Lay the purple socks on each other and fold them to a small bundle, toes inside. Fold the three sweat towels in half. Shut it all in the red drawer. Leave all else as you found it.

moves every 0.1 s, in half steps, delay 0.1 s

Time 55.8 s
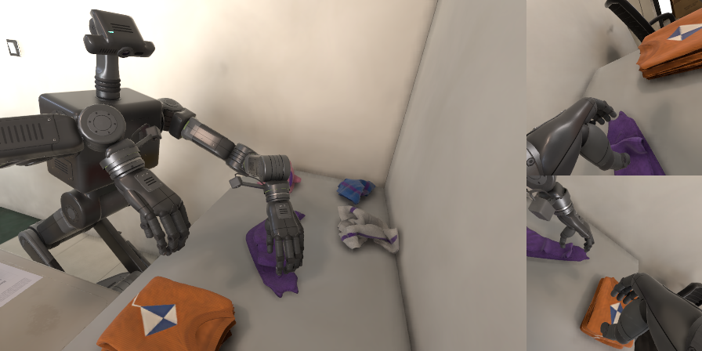C523 R459584363500600500593500462050t515514624i521579625m504579625r488579622l472581610e368542332 L517612388502600493470507595068t515495625i521411625m504411625r488411622l472409609e488587487

L501506502
L500506500504500502500
L498508501504500502500
L499508503
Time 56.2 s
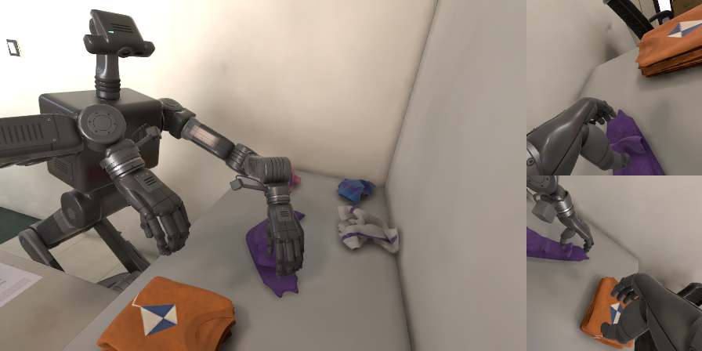C523 R459584363500600500593500462050t515514624i521579625m504579625r488579622l472581610e368542332 L517614388501600496470504595068t515495625i521411625m504411625r488411622l472409609e488587486

L499510503504500500500
L501510502506500501500
L500510500
L498510501503500501500
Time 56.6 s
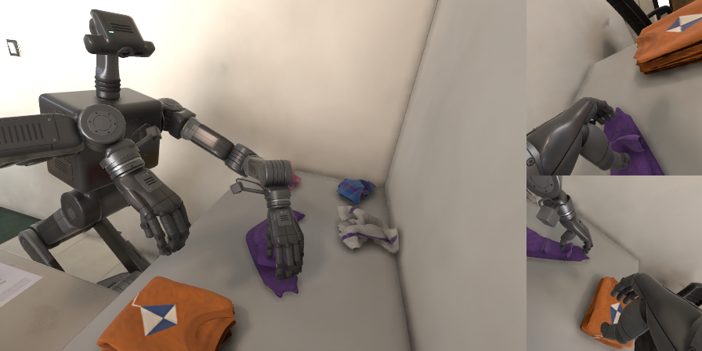C523 R459584363500600500593500462050t515514624i521579625m504579625r488579622l472581610e368542332 L517617388500600499470501595068t515495625i521411625m504411625r488411622l472409609e488587484

L499510503
L499510503
L499510503
L499510503
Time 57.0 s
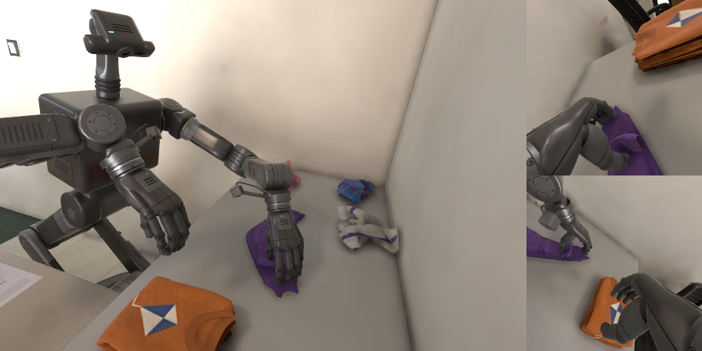C523 R459584363500600500593500462050t515514624i521579625m504579625r488579622l472581610e368542332 L517619388500600500470500595068t515495625i521411625m504411625r488411622l472409609e487588484

L499508503
L499508503
L499508503
L499498503
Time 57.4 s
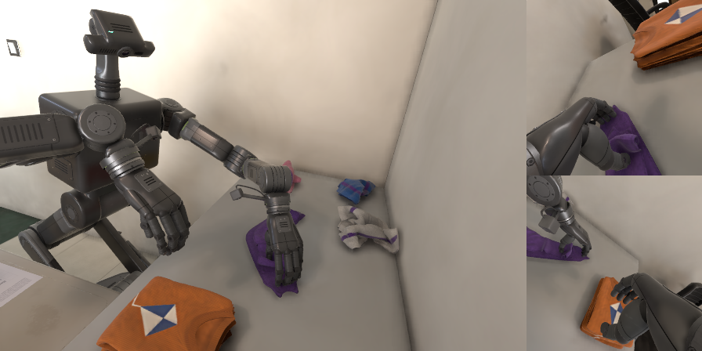C523 R459583363500600500593500462050t515514624i521579625m504579625r488579622l472581610e368542332 L517620388500600499470501595069t515495624i521411625m504411625r488411622l472409609e487589484

hold
hold
hold
hold
hold
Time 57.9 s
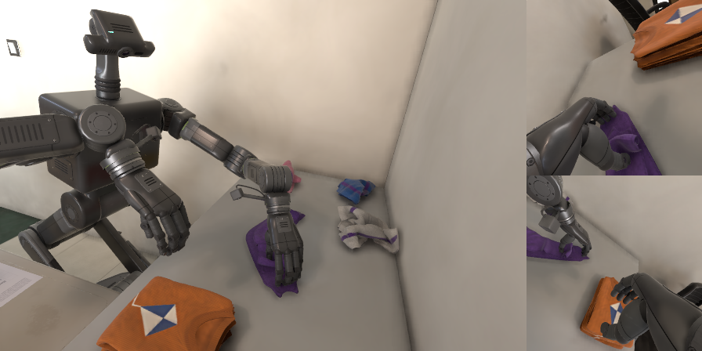C523 R459584363500600500593500462050t515514624i521579625m504579625r488579622l472581610e368542332 L517620388500600500470500595069t515495625i521411625m504411625r488411622l472409609e487588484

hold
L499500503
L499502503
L499504503
hold
L499506503
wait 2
Lt500498500i500502500m500502500r500502500l500502500
L498506504t500495500i500503500m500501500r500506500l500506500
L499506506t500499500i500502500m500502500r500501500l500502500
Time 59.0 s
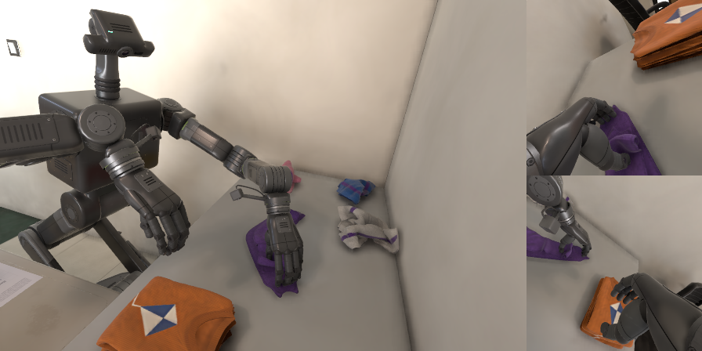C523 R459584363500600500593500462050t515514624i521579625m504579625r488579622l472581610e368542332 L517620388500600500470500595068t515495624i521412625m504412625r488412622l473412609e487588484

L499506506t500499500m501500500r500504500l500502499
L499506506t501492500i500504500m500503500r500504500l500502500
L499506506t500498500i500502500m500502500r500501500l500502500
L499506506t500494500i500505500m500505500r500504500l500503500
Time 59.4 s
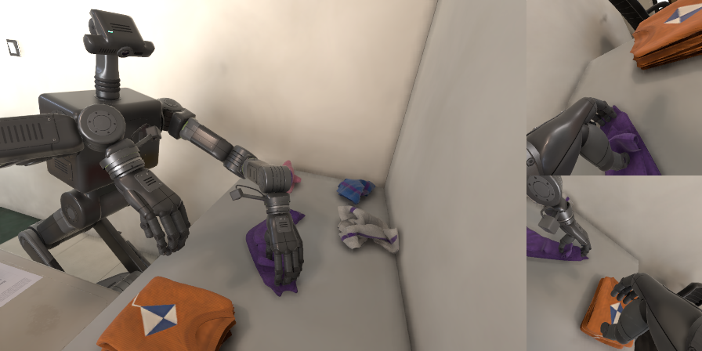C523 R459584363500600500593500462050t515514624i521579625m504579625r488579622l472581610e368542332 L517620389500600500470500595064t515493624i521415625m504413625r488417622l473415609e487589484

L499506506t500494500i500505500m500505500l500503500
L499506506i500505500m500505500r500505500l500504500
L500506507t501494500i500505500m500505500r500504500l500503500
Lt501492500i500505500m500505500r500505500l500504500
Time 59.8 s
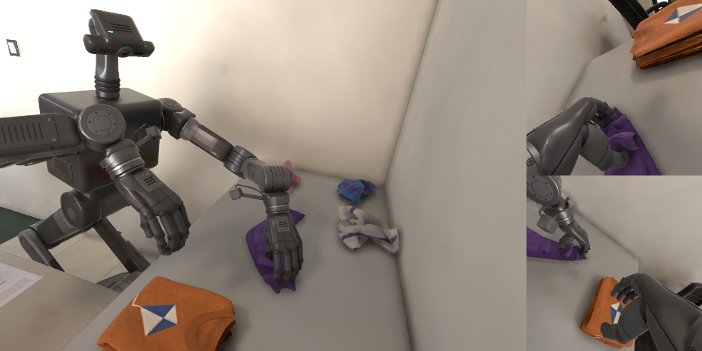C523 R459584363500600500593500462050t515514624i521579625m504579625r488579622l472581610e368542332 L517620389500600500470500595057t514491624i521420625m504419625r488421622l472419609e487589485

L499506506t501494500i500505500m500505500r500504500l500504500
L499506506t500492500i500505500m500505500r500505500l500505500
Lt500489500i500505500m500505500
L499506506t500487500i500505500m500505500r500505500l500504500
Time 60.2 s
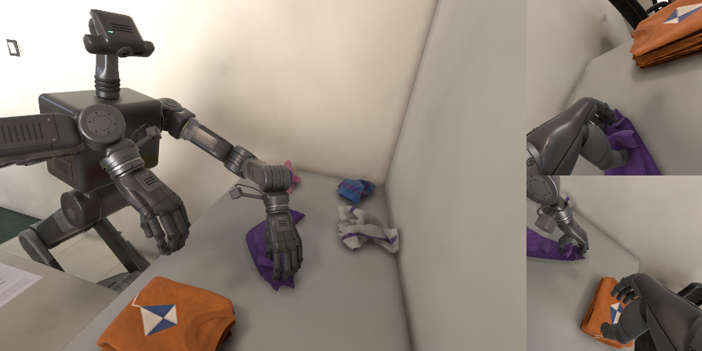C523 R459584363500600500593500462050t515514624i521579625m504579625r488579622l472581610e368542332 L517620390500600500470500595048t515488624i521426625m504425625r488426622l472424609e487589485

Li500504500m500505500l500503500
L499506506t501498500i500501500m500501500r500505500l500505500
Lt502491499i500505499m500503500r500506500l500506500
L499506506t501496500i500504500m500504500r500504500l500504500
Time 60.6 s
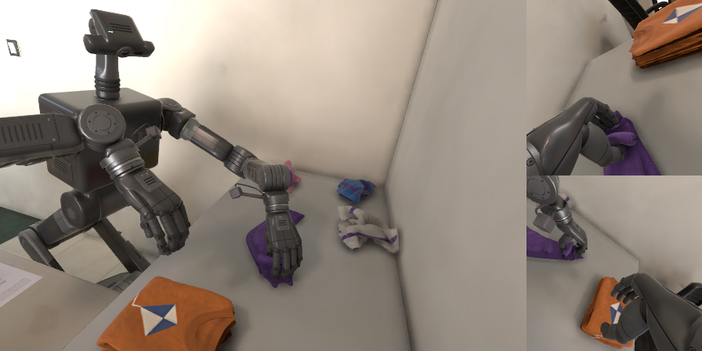C523 R459584363500600500593500462050t515514624i521579625m504579625r488579622l472581610e368542332 L517620390500600500470500595036t514481624i521430625m504429625r488431622l472429609e487589486

Lt501491500i500504500m500505500r500503500l500503500
Lt501494500i500503500m500505500r500504500l500504500
L499506506t501490500i500504500m500505500
Lt501493500i500504500m500505500r500505500l500505500
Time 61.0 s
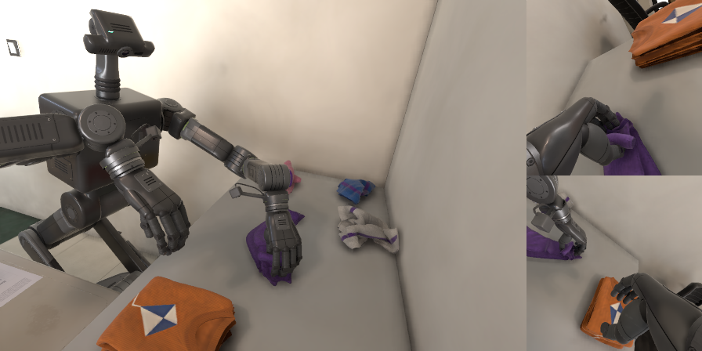C523 R459584363500600500593500462050t515514624i521579625m504579625r488579622l472581610e368542332 L517620391500600500470500595027t514476624i521435625m504434625r488436622l472434609e487590487

L499506506t501500500i500504500m500505500
Li500505500m500505500r500505500l500504500
L499506506i500505500m500505500
Li500505500m500505500r500505500l500505500
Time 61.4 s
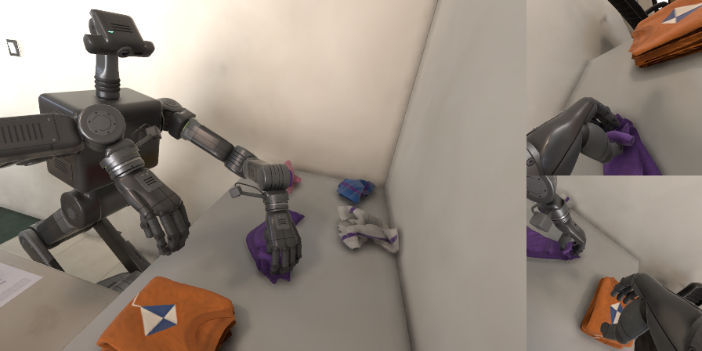C523 R459584363500600500593500462050t515514624i521579625m504579625r488579622l472581610e368542332 L516620391500600500470500595019t514474624i521440625m504440625r488441622l472439609e487590487

Li500505500m500505500r500506499l501505500
L497506507i500505500m500506500r500506499l501506500
Li500505500m500506500r500506500l500506500
Li500506500m500506500r500505500l500505500
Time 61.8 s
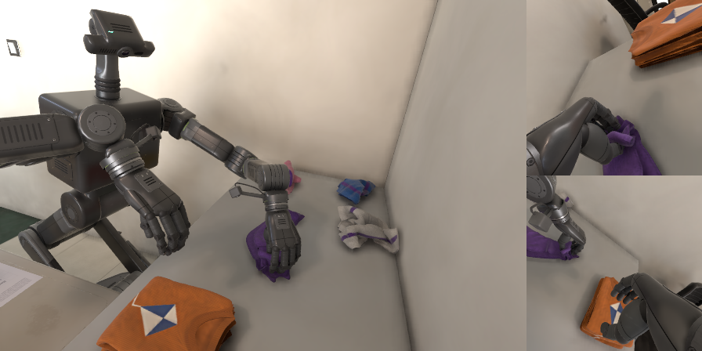C523 R459584363500600500593500462050t515514624i521579625m504579625r488579622l472581610e368542332 L516620391501600499470501596013t514474624i521445626m504446626r488447621l473445609e488590488

Li500506499m500506499r500505500l500505500
L499508506i500506498m500506499
Lt501490499i499505498m500503498
Lt502481496i499508497m501505497
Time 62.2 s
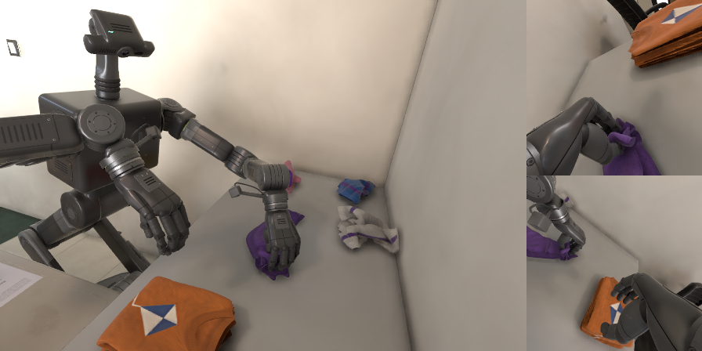C523 R459584363500600500593500462050t515514624i521579625m504579625r488579622l472581610e368542332 L516620391501600499470501596009t515475624i521451625m504451626r488452622l472451609e488590488

Lt500497500i500500501m500503499
Lt500495500i500501500m501502500
Lt501486497i499506498m501505498
Lt502477493i498512495m501507496
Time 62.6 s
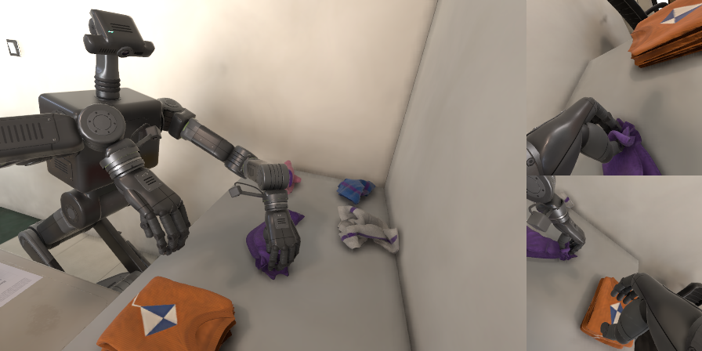C523 R459584363500600500593500462050t515514624i521579625m504579625r488579622l472581610e368542332 L516620392500600500470501595007t515472625i521450626m504451626r488453622l472451609e488590488

Lt502473491i498514494m501509495
Lm500509496
hold
Lm500509496
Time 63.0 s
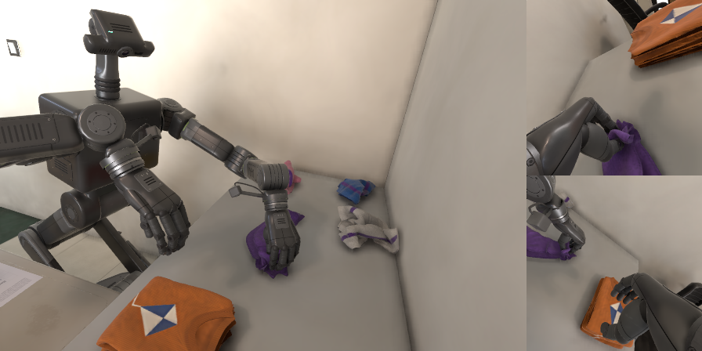C523 R459584363500600500593500462050t515514624i521579625m504579625r488579622l472581610e368542332 L516620392500600500470501595004t514470624i517451625m503451626r488453622l472451609e488590488

Lt503474491
Li502514494
hold
hold
Lt502473491i494511495
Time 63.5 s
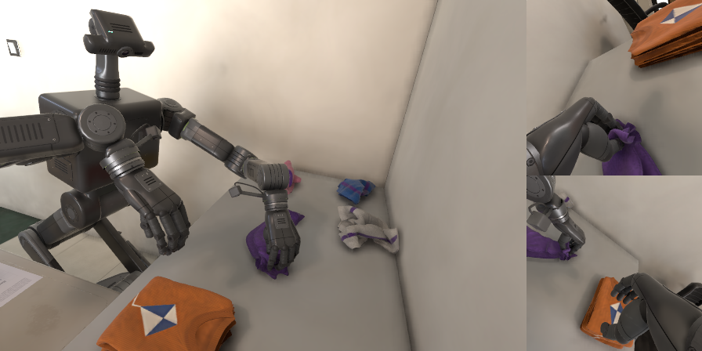C523 R459584363500600500593500462050t515514624i521579625m504579625r488579622l472581610e368542332 L516620392500600499470501595003t515471624i526453625m503451626r488453622l472451609e488590488

L499508503
hold
Lt503473491i497514494
hold
